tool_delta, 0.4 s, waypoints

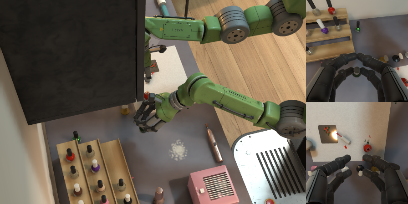R -9 1466 1065, 0 100 0, 27 0 -96, 24, tips 18 -20 147, 18 20 147, -18 20 147, -18 -20 147. L -2 1447 863, -71 71 -5, -7 0 100, 0, tips 18 6 146, 18 -7 145, -18 -13 147, -18 13 147. Camera 2319, 2 84 54, 100 -3 0

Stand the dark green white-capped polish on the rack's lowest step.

R500500500500500500501t500500501i500500500m500500500r500500500 L561387548518500482500t500498499i500503499m500505498r500495498
